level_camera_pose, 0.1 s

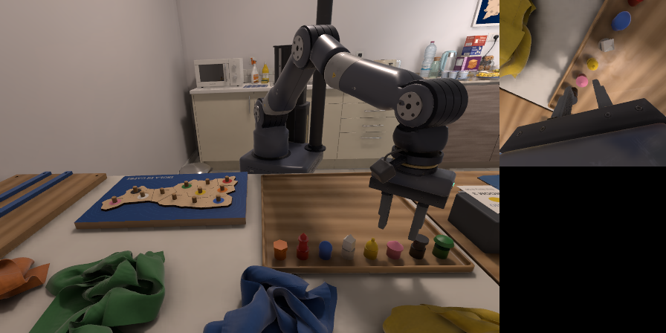R 261 296 371, 0 100 0, -72 0 69, 40. Base. Camera 1170, -2 40 92, 100 4 0
R565574343500600500428500569040 B500500500

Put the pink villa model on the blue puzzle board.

R566575342500600500427500569040
